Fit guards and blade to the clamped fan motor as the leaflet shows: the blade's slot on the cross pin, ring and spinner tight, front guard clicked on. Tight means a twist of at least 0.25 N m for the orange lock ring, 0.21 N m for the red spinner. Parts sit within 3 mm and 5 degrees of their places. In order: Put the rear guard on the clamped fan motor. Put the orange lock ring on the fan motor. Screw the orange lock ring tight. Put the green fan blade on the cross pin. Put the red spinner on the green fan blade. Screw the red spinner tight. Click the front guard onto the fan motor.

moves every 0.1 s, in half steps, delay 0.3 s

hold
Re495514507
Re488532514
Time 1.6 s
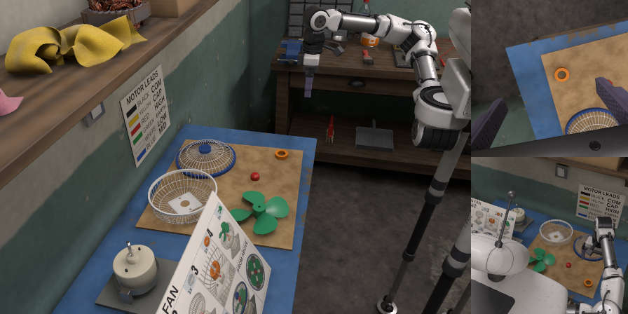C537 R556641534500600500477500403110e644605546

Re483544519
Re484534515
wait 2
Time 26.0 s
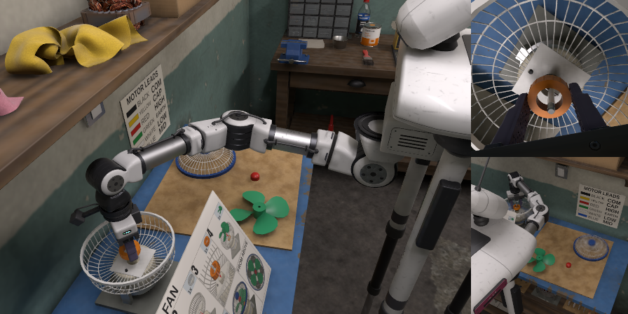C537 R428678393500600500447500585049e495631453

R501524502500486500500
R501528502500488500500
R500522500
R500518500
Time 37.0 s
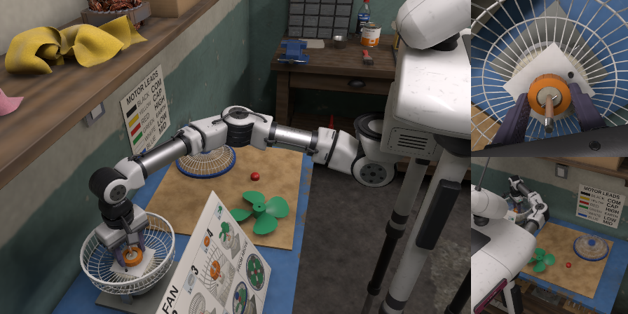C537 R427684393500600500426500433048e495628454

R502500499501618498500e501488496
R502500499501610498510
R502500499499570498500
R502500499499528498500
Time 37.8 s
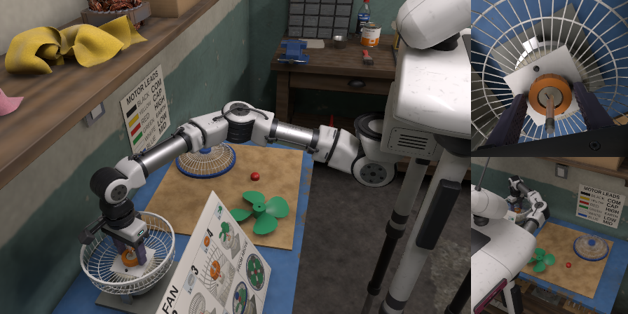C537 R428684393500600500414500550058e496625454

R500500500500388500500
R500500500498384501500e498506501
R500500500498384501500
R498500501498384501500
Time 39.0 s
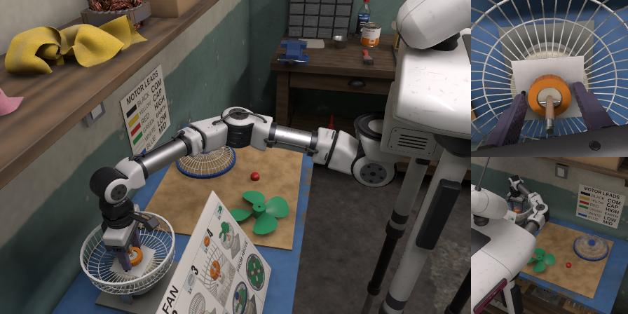C537 R428684393500600500500500400058e495629454

R500502500498384501500
R500500500501384502500e500502500
R500500500501384502500
R500498500501384502500e500502500
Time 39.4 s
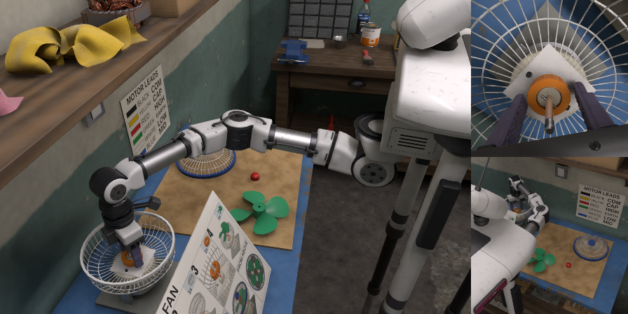C537 R428684393500600499574499433058e495631454

R500500500498384501500
R500500500498384501500e501500502
R500500500500382500500
R500500500500382500500
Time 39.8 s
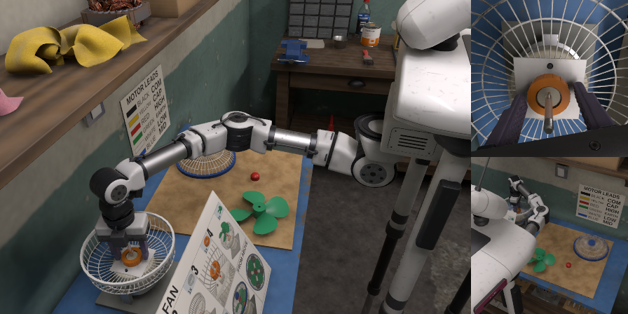C537 R428684393500600500599500510058e495632454

R500502500500384500500e499502498
R500500500498384501500
R500498500499384502500
R500500500498384501500e501504502
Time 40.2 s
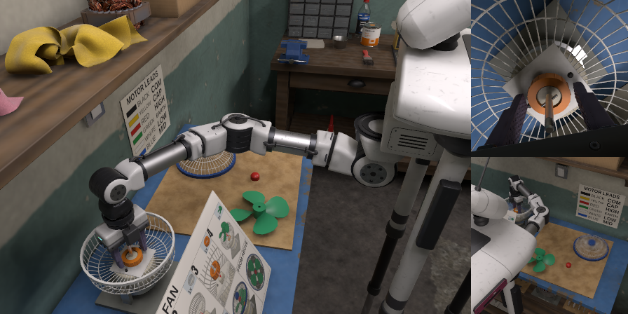C537 R428684393501600500559500581058e495633454

R500502500500384500500
R500500500500390500500
R500500500498430501500e501500502
R498500501498472501500
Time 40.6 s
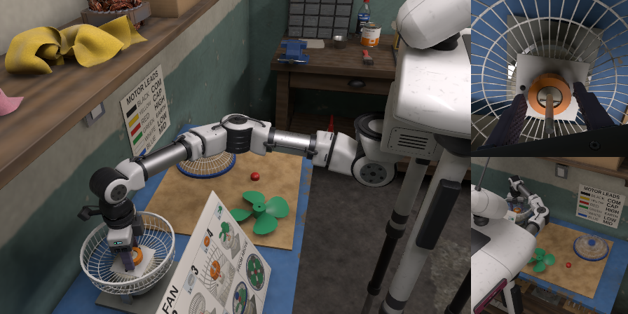C537 R428684393500600500480500598058e495634454

hold
R500500500500500500460
R500500500500502500460
R500500500500502500460
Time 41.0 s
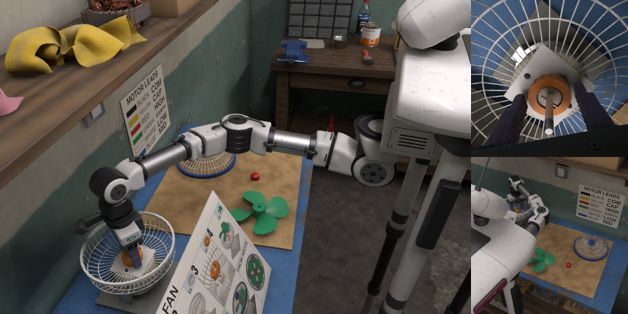C537 R428684393500600500441501581058e495634454

hold
R500500500500500500460
R502500499500500500490
R502500499500500500490
R502500499500500500490
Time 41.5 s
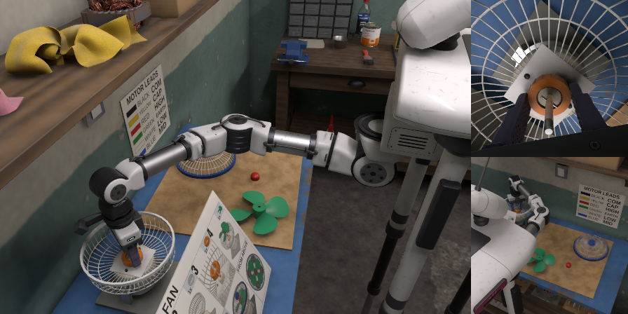C537 R428684393500600499442501581049e495634454

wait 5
R502500499502546499500
R502500499502592499500e499498498
R502500499502616499500
R502500499502618499500e499494498
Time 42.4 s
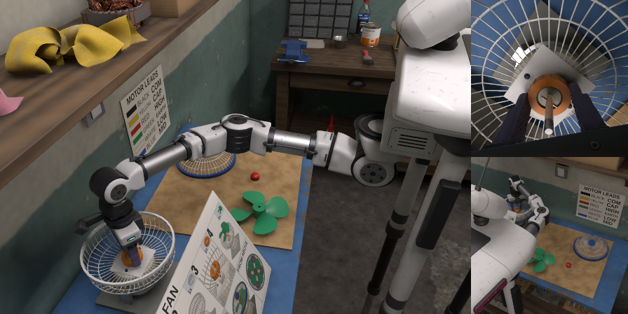C537 R428684393500600500444500583048e495634454

R502500499501618498500
R502500499501616498500e499492496
R502500499501616498500
R502500499501616498500e499492496
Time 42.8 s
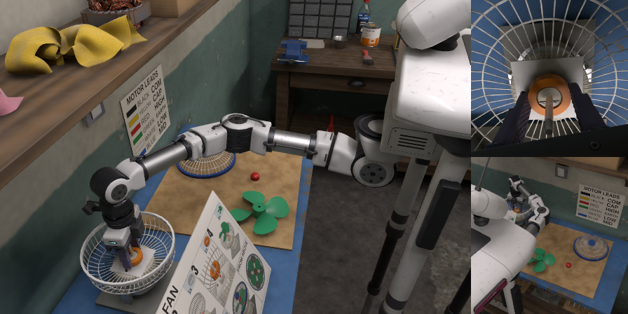C537 R428684393499600499521501598048e495634455

R502500499503616497500
R502500499503616497500e500494494
R502500499501618496500
R502500499499618496500e499494496
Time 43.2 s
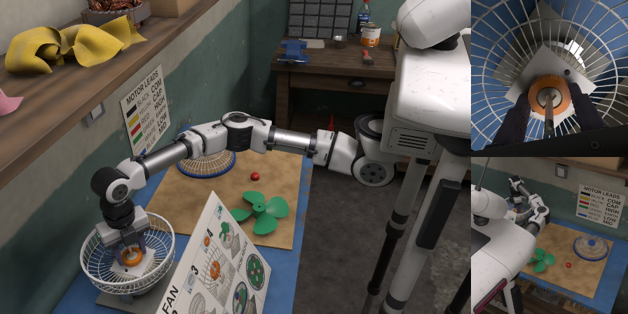C537 R428684393499600499587501550048e495633455

R502500499499616496500
R502500499499616496500e499494496
R502500499499618496500
R502500499499618496500e498494494
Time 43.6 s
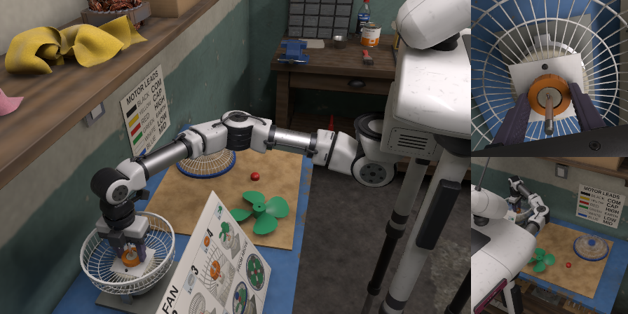C537 R427684393499600500595501469048e495632455

R502500499499616496500
R502500499498616499500e500490500
R502500499498616499500
R502500499499616498500
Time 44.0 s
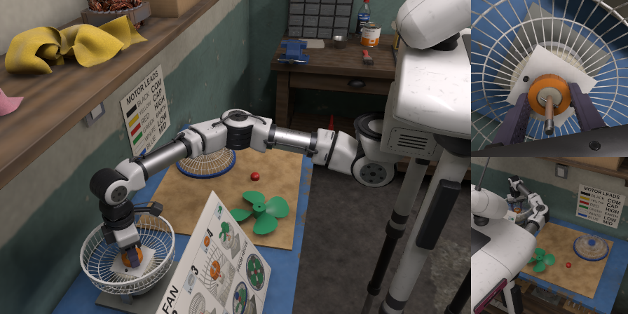C537 R428684393500600501540501408048e495631454

R502500499499618498500e502492501
R502500499500618500500
R502500499500616500500
R502500499500616500500e500492500
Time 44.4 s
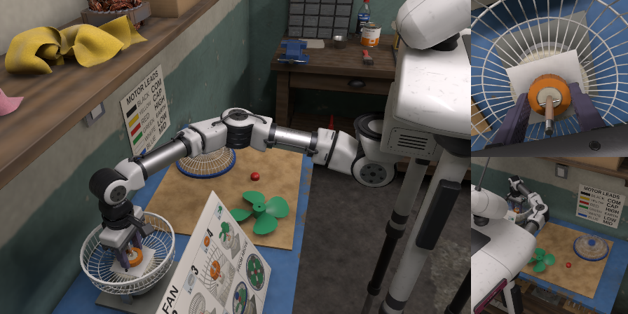C537 R428684393500600500459500409048e495630454

R502500499500616500500
R502502499501616498500e504488499
R502502499501618498500
R502502499501610498510
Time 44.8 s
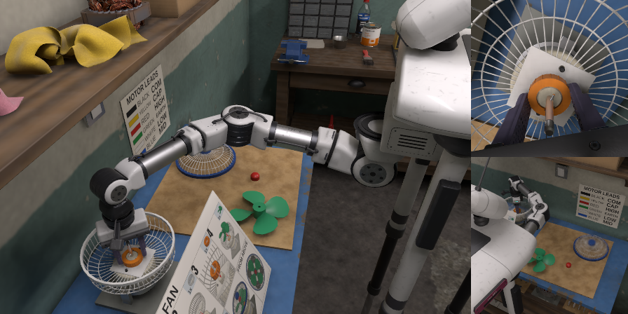C537 R427684393500600500405500469048e495628454

R502500499499570498500e499492496
R502500499499528498500
hold
R500500500500492500500
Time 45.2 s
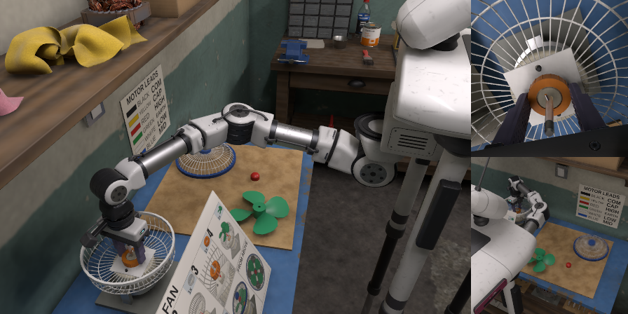C537 R427684393500600500411500546048e496626454

R500500500500452500500
R501500502500410500500
R498500501498388501500e501508504
R498502501498384501500
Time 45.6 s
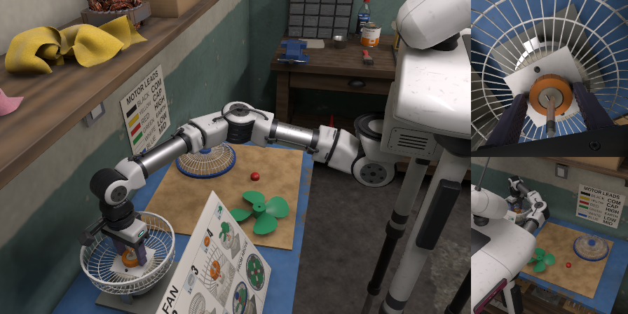C537 R428684393500600500411500546058e496625453

R500500500500384500500
R500500500500384500500e500506500
R500500500498384501500
R500500500498384501500
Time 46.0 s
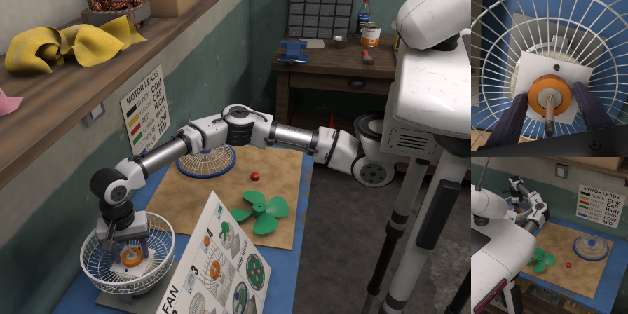C537 R428685393500600500405500469058e495627454

R500500500498384501500e501508504
R500500500501390502500
R500500500501430502500
R500500500500472500500
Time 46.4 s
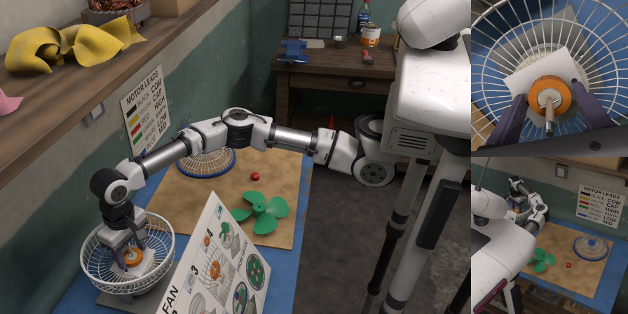C537 R428685393500600499459500409058e495630454

hold
R500500500500500500460
R500500500500500500460
R500500500500500500460
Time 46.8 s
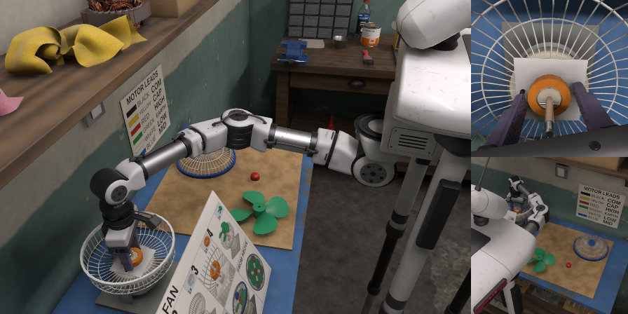C537 R428685393500600500500500400058e495630454

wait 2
R500500500500500500460
R500500500500500500490
R500500500500500500490
R500500500500500500490
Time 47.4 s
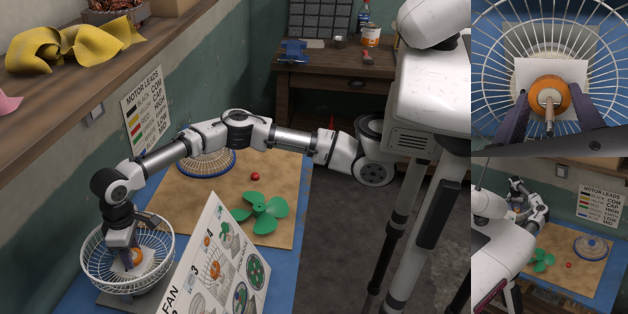C537 R428685393500600500500500400048e495630454

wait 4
R500500500500544500500e499492498
R500500500500588500500
R500500500502608499500e501492498
R500500500501610498500
R500500500501610498500e501490496
R500500500501610498500
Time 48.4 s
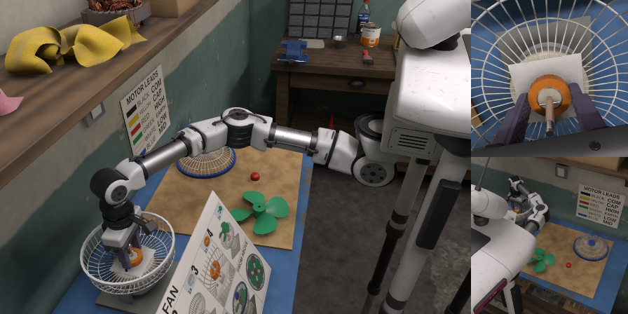C537 R428685393500600500471500404048e495630454

R500500500501608498500e501488496
R502500499501602498500
R502500501501566498500
R502500501501528498500
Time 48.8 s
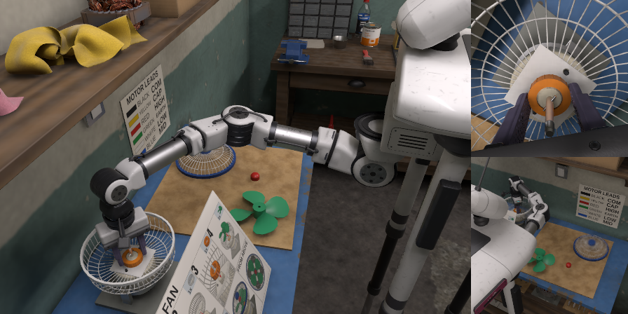C537 R428685393500600499412499453048e495628454

hold
hold
R502500501501504498514
hold
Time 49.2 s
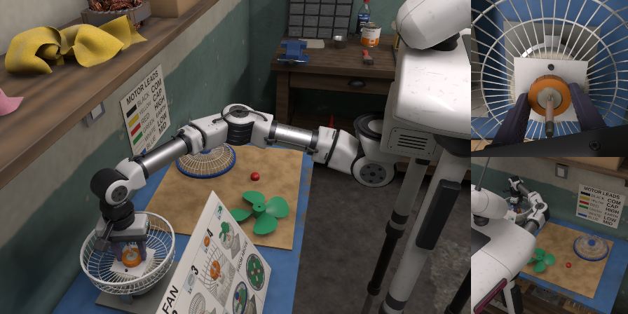C537 R427685393499600500400499498048e495627454

hold
R500500500
hold
hold
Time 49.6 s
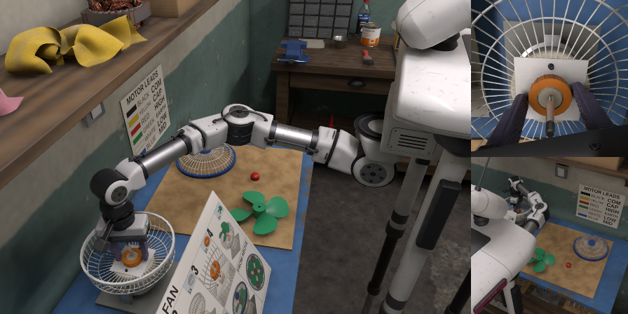C537 R428685393500600500400500499062e495627454

hold
R500478500
R501454502500498500500
R507426508498488501500e511460507
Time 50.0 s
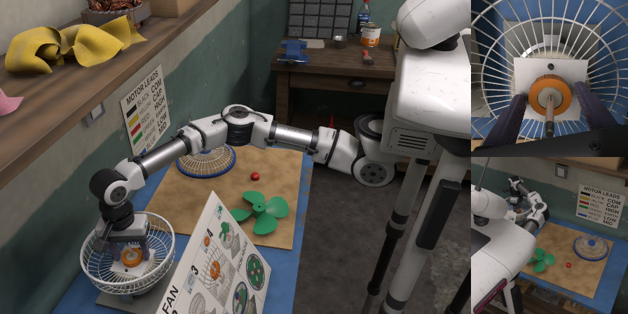C537 R428685393500600500400500500062e495627453

R519412521500478500500
R537412541500470500500
R555428557500466500500
R567450572500466500500e545468589
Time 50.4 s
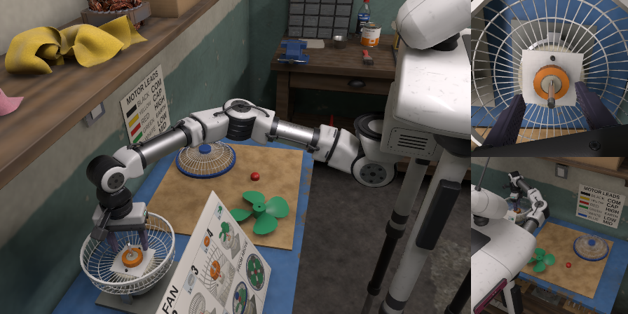C537 R429674394500600500400500495062e496623454

R577468575500466500500e554476597
R583480575500466500500e560486597
R585490573499464498500e563496592
R586500572499464498500e566504589
